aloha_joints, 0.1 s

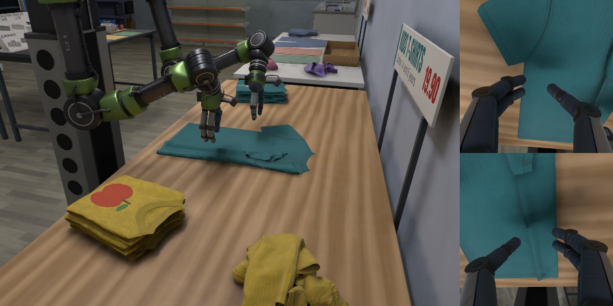R joints -15 -6 122 42 -99 119, 397 -58 80, 0 5 -100, -2 -100 -5, 50, tips 0 -34 145, 12 33 147, -12 33 147. L joints -1 7 110 43 -108 110, 489 142 86, 0 -1 -100, 4 -100 1, 34, tips 0 26 146, 12 -25 147, -12 -25 146. Torso joints 618. Base. Camera 716 -988 504, -24 86 -45, 96 28 0
[-0.016, 0.115, 1.913, 0.746, -1.880, 1.914, 0.27, 0.000, 0.026, 0.146, 0.012, -0.025, 0.147, -0.012, -0.025, 0.146, -0.253, -0.097, 2.127, 0.726, -1.735, 2.075, 0.40, 0.000, -0.034, 0.145, 0.012, 0.033, 0.147, -0.012, 0.033, 0.147, 0.618, 0.000, 0.000, 0.000]

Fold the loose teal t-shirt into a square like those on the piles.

[0.058, -0.009, 2.054, 0.762, -1.956, 1.856, 0.27, 0.000, 0.025, 0.145, 0.012, -0.025, 0.146, -0.012, -0.024, 0.146, -0.298, 0.045, 1.983, 0.680, -1.706, 2.109, 0.40, 0.000, -0.034, 0.145, 0.012, 0.033, 0.147, -0.012, 0.033, 0.147, 0.618, 0.000, 0.000, 0.000]
